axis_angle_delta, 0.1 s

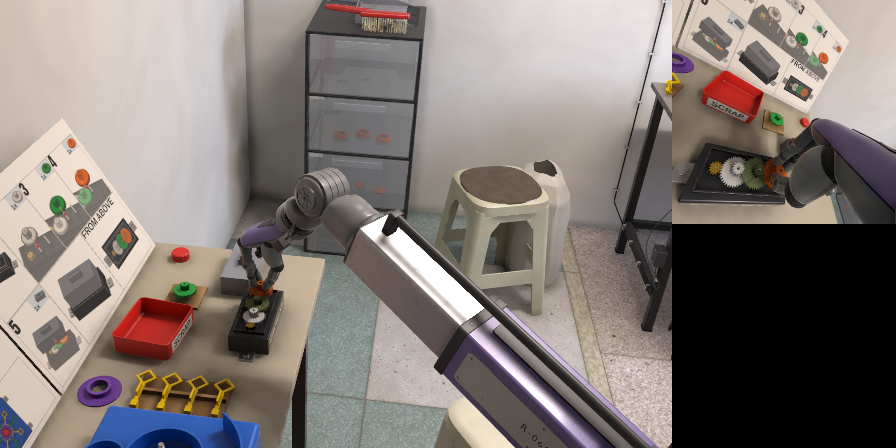R 707 -321 76, 0 0 -100, 96 -28 0, 8, tips 15 36 122, 23 58 122, 6 59 123, -8 29 71, -17 31 63. Base. Camera 316 646 827, 22 -82 -52, -96 -28 3

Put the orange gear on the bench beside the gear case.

position: -0.1 -0.2 2.0; gripper: 0.0; thumb: 0.0 0.3 -0.1; index: -0.1 -0.1 0.0; middle: 0.0 -0.2 -0.1; ring: 0.0 0.0 -0.1; little: 0.1 0.0 0.0
base: 0.0 0.0 0.0
